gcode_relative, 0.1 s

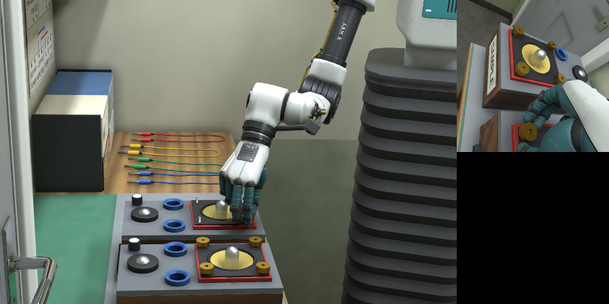R 529 -333 130, -1 -1 -100, 98 -18 -1, 25, tips 15 26 124, 24 67 125, 6 67 125, -10 41 62, -22 40 56. Base. Camera 1743 -95 697, -92 -21 -34, -24 97 4

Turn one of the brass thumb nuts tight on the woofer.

G91 G1 X0.0 Y0.3 Z0.4 A0.1 B-0.1 C11.2 S26.9
